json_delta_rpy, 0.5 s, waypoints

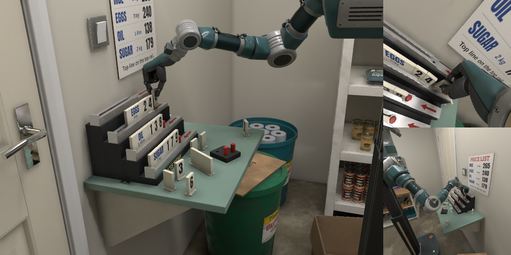R 612 -147 982, 9 -1 -100, 99 -6 9, 0, tips 15 36 124, 16 55 125, 7 45 63, -10 43 56, -22 42 51. Base. Camera 128 951 1331, 29 -88 -37, -95 -30 -4

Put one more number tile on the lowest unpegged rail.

{"arm": {"position": {"x": 2.2, "y": 21.4, "z": -9.3}, "rotation": {"roll": 1.2, "pitch": 1.6, "yaw": -2.5}, "thumb": {"thumb_x": 1.6, "thumb_y": 11.4, "thumb_z": -3.8}, "index": {"index_x": 1.7, "index_y": -11.6, "index_z": -4.6}, "middle": {"middle_x": 0.0, "middle_y": 0.0, "middle_z": -0.2}, "ring": {"ring_x": 0.4, "ring_y": -1.3, "ring_z": 0.8}, "little": {"little_x": 0.8, "little_y": -0.8, "little_z": -0.1}}, "base": {"forward": -0.4, "left": 0.2, "turn_left": 0.0}}
